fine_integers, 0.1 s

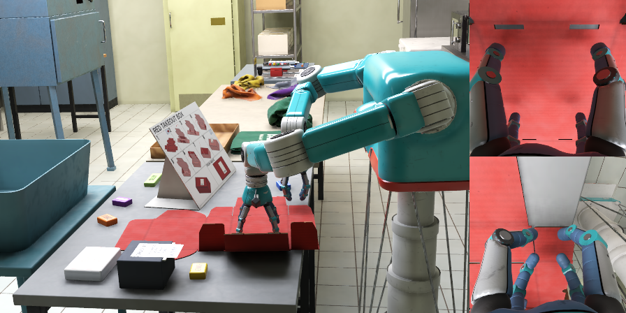R 327 -213 40, -1 9 -100, -72 69 7, 40, tips 0 -27 123, 26 0 123, 0 27 123, -26 0 123. L 433 31 35, 0 0 -100, 69 72 0, 126, tips 0 73 123, 73 0 123, 0 -73 123, -72 0 123. Base. Camera 333 1661 714, 9 -96 -28, -100 -8 -4
32728,-21335,4029,-12237,28607,1353,3974,0,-2650,12288,2630,0,12333,0,2663,12332,-2644,0,12307,43295,3149,3468,11691,29154,-11,12610,0,7324,12296,7265,0,12299,0,-7259,12337,-7237,0,12327,0,0,0

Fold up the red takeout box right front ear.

32232,-21755,2702,-12180,28469,1794,3989,0,-2708,12365,2713,0,12353,0,2697,12342,-2625,0,12310,43291,3205,2228,11686,29148,2,12561,0,7276,12346,7223,0,12317,0,-7231,12380,-7255,0,12356,-23,0,0
